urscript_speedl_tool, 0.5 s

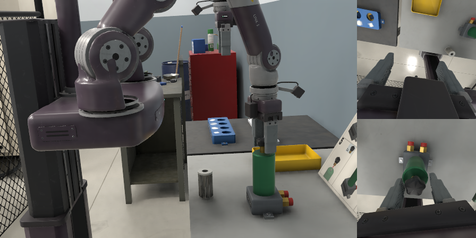R 203 318 945, 0 100 0, 27 0 -96, 54. L 144 101 1279, 0 100 0, -1 0 -100, 94. Base. Camera 496, -1 24 97, 100 6 0

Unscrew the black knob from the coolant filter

speedl(in_tool([-0.001, -0.001, 0.001, 0.00, 0.01, 1.28]), a=5) # right
rq_move(107) # right
speedl(in_tool([-0.001, 0.000, 0.000, 0.00, 0.00, 0.00]), a=5) # left
rq_move(0) # left
set_base([0.000, 0.000, 0.000])
